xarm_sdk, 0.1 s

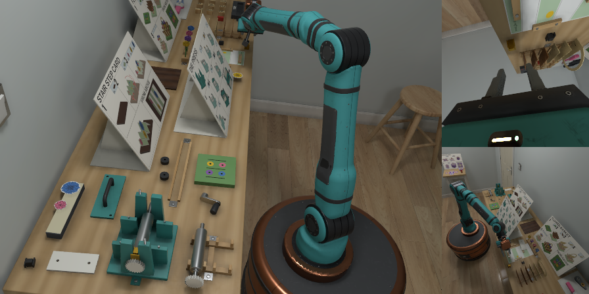R 79 -861 917, -25 -70 -67, 94 -34 0, 44. Camera 801 752 1783, -28 -69 -66, -95 30 9
arm.set_servo_cartesian([79.0, -861.3, 917.1, 179.6, 48.1, 69.8])
arm.set_gripper_position(341)

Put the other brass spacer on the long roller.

arm.set_servo_cartesian([62.7, -895.8, 894.0, 179.9, 47.9, 68.0])
